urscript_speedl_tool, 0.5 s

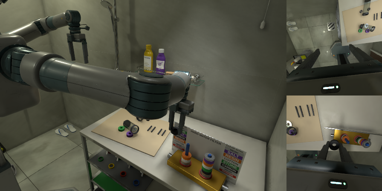R 161 478 660, -1 100 0, 73 1 -68, 40. L -420 233 1082, 0 100 0, 82 0 -57, 128. Base. Camera 678, 0 41 91, 100 -1 0

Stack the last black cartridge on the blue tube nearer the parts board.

speedl(in_tool([0.009, 0.098, 0.052, 0.01, 0.00, -0.03]), a=5) # right
rq_move(180) # right
speedl(in_tool([0.000, 0.000, 0.000, 0.00, 0.00, 0.00]), a=5) # left
rq_move(0) # left
set_base([0.000, 0.000, 0.000])
